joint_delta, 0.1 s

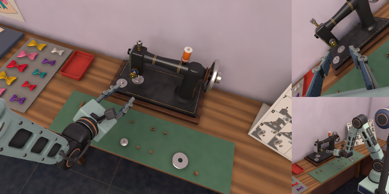R joints -13 30 -10 140 13 -56 25, 588 -24 172, 91 -15 -39, -30 -89 -35, 53. Torso joints 378. Base. Camera 244 -183 750, 53 12 -84, 31 -95 6

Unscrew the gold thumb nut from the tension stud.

R537594515483442343577491 B500500500
